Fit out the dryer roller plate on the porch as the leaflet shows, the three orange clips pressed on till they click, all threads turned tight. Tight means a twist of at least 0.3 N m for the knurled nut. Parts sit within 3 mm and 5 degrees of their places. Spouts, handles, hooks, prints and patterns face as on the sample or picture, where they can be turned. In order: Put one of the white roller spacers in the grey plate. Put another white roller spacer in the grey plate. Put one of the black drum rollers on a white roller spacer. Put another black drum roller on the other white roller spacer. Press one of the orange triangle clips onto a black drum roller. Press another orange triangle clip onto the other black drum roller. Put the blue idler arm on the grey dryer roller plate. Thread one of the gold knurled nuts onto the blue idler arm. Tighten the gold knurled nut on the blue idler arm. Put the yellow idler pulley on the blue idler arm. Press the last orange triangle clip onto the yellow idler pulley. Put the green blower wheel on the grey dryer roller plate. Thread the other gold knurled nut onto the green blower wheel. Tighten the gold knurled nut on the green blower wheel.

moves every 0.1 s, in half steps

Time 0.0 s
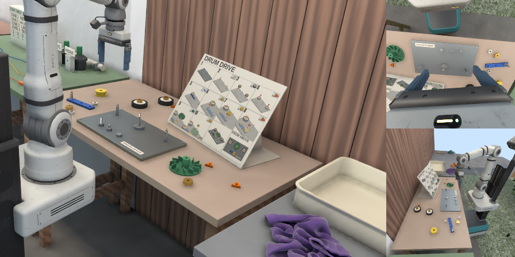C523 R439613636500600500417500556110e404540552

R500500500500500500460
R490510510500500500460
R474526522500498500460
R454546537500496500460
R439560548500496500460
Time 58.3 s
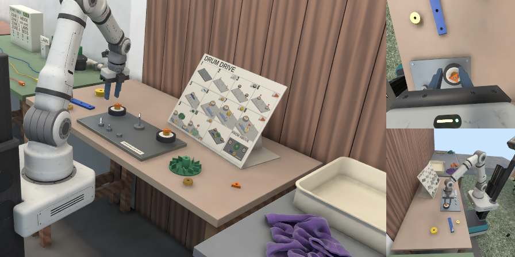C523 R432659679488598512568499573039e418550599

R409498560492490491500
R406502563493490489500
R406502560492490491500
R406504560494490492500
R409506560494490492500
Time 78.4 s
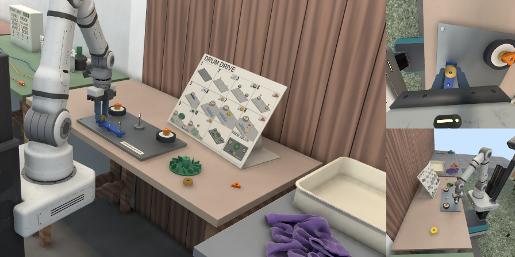C523 R428669645500600500561500579027e412544584

R498502499500622500512
R498502499501622498500
R498502499501614498500
R499500502500574500500
hold
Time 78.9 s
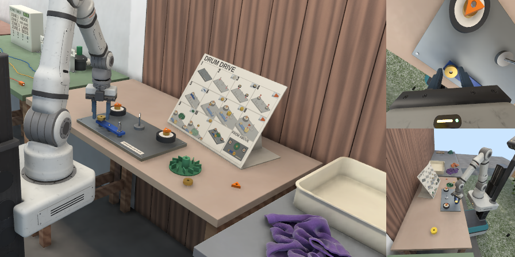C523 R428670645500600500600500498039e412544584

hold
R501498498500500500500
hold
hold
hold
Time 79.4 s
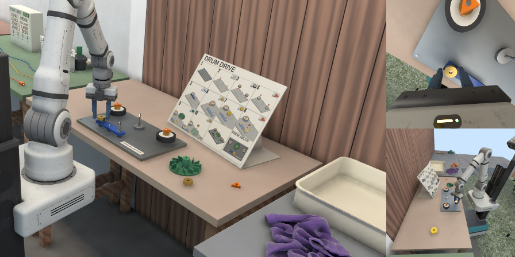C523 R428669645500600500600500496039e412544584

R500500500500454500500
R500500500500408500500
R500500500500382500500
R500500500500380500500
R500500500500380500500
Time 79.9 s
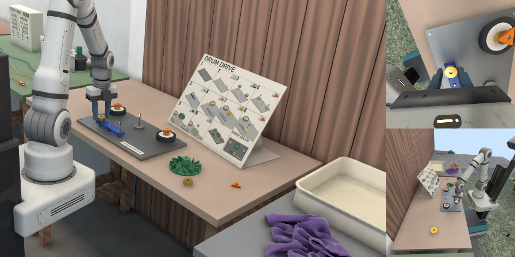C523 R428670645500600500572500570039e412544584

R500500500500380500500
R500498500500380500500
R500498500500380500500
R500500500500380500500
R500500500498380499500
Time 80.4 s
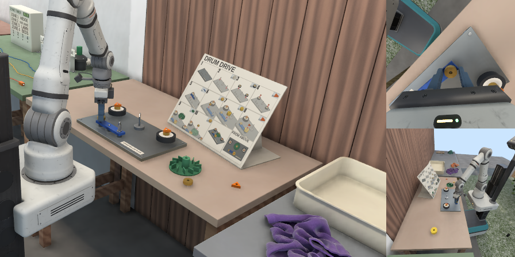C523 R428670645500600501476499597039e412544584

R500500500498380499500
R500500500498380499500
R500500500500380500500
R500500500499380502500
R500498500499380502500
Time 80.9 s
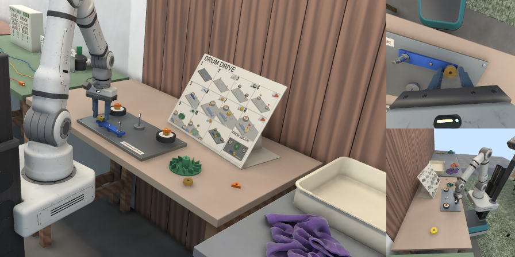C523 R428669645500600500404500528039e412544584

R500500500498380499500
R500500500500380500500
R500500500500380500500
R502498501500380500500
R500498500500380500500
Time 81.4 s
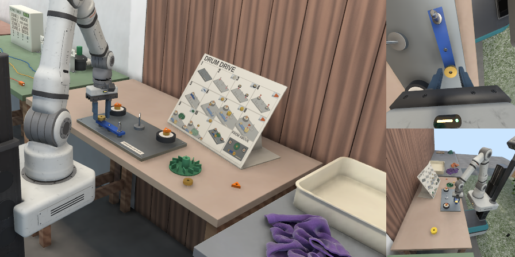C523 R428669645500600500428500431039e412544584

R500500500500380500500
R500500500500380500500
R500500500500380500500
R500498500500380500500
R500500500500380500500
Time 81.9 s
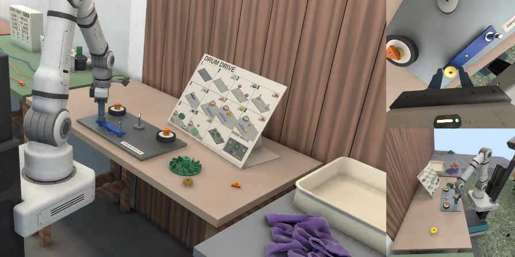C523 R428669645500600500523500403039e412544584

R500500500500380500461
R500500500500380500500
R500500500500396500500
R500500500501474498500
R500500500501558498500
